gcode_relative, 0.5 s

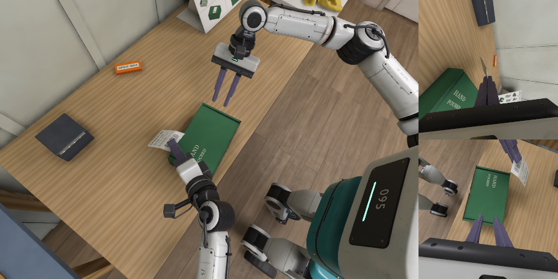R 590 -114 168, -5 40 -91, 98 17 3, 30. L 617 110 173, 80 -40 -44, 45 -9 89, 0. Base. Camera 445 260 743, 15 -37 -92, -82 -56 9

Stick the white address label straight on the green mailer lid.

T2 G91 G1 X-76.7 Y-103.1 Z-12.6 A-5.2 B-10.3 C3.4 S0.0
